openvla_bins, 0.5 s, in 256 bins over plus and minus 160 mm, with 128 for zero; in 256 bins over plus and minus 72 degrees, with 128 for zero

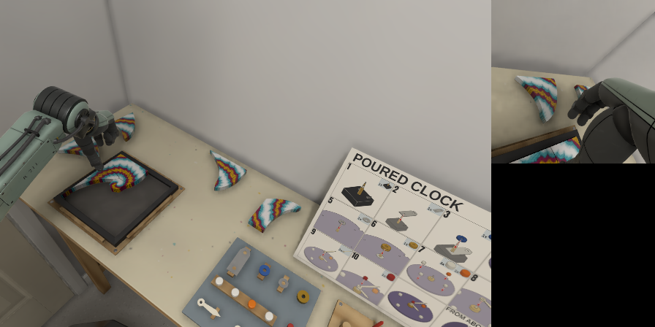R -385 -30 779, -5 67 74, -17 -73 66, 72, tips 19 11 149, 31 102 150, 8 102 150, -13 49 80. Base. Camera 666, 12 -68 -73

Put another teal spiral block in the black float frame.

79 90 167 128 141 131 190 128 125 128 128 130 128 128 130 128 128 128 128 128 128 128
